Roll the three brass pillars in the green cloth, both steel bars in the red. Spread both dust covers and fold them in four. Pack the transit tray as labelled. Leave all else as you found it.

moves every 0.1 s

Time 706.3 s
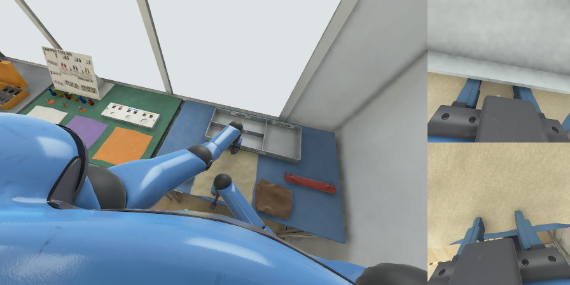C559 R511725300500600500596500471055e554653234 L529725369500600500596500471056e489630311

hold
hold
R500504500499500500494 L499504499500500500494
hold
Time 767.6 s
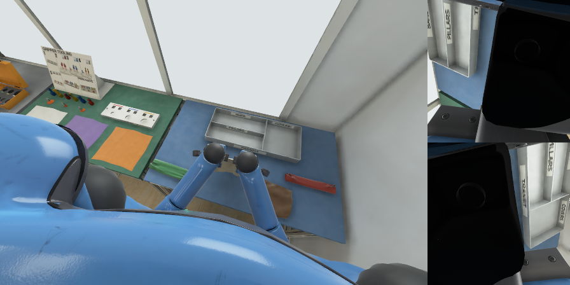C560 R537681328512591539527459587010e556653234 L510680336512591539473541413006e452653258

hold
hold
hold
hold
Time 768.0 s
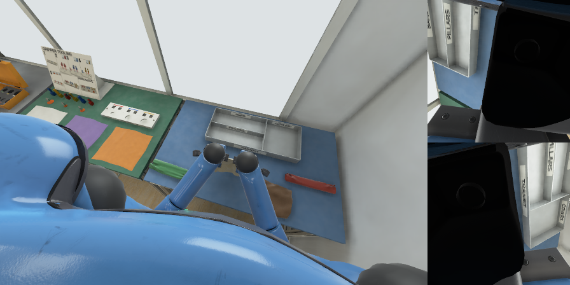C560 R537681328512591539527459587010e556653234 L510680336512591539473541413006e452653258

hold
hold
hold
hold
hold
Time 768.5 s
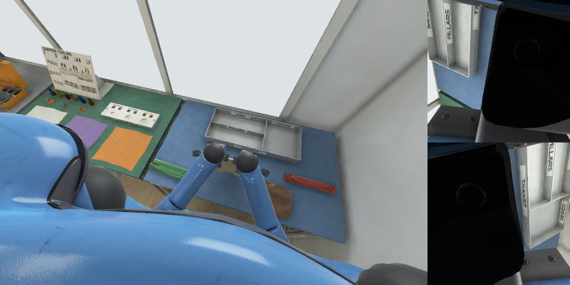C560 R537681328512591539527459587010e556653234 L510680336512591539473541413006e452653258

hold
hold
hold
hold
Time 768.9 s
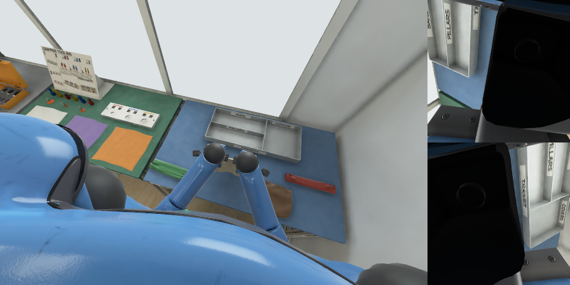C560 R537681328512591539527459587010e556653234 L510680336512591539473541413006e452653258

hold
hold
hold
hold
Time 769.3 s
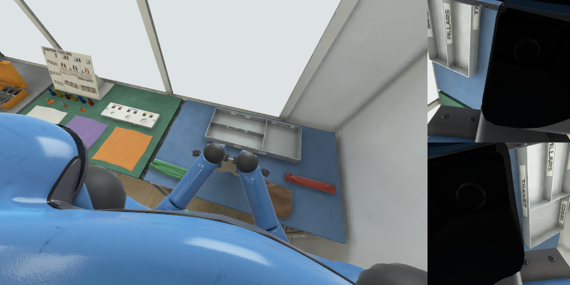C560 R537681328512591539527459587010e556653234 L510680336512591539473541413006e452653258

hold
hold
hold
hold
